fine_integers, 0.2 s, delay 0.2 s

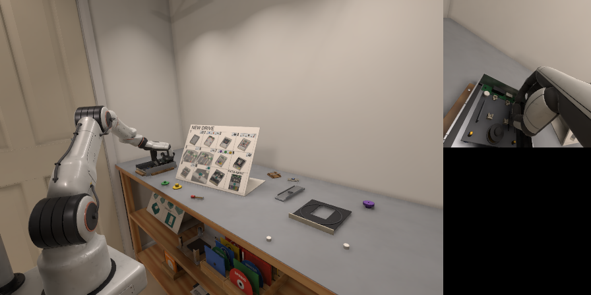R 750 385 24, 23 -12 -97, 86 -44 26, 0, tips 24 52 155, 26 79 157, 9 62 94, -14 59 84, -30 58 76. Base. Camera -138 -609 419, 81 54 -23, 54 -84 -7
75024,38459,2367,24830,15196,1983,0,2426,5150,15482,2578,7936,15739,919,6221,9431,-1448,5913,8355,-3049,5763,7595,0,0,0

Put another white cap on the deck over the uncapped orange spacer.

75061,38493,2221,24831,15198,1985,32,2389,5456,15371,2686,7619,15537,908,6219,9475,-1441,5874,8387,-3018,5753,7671,5,8,0
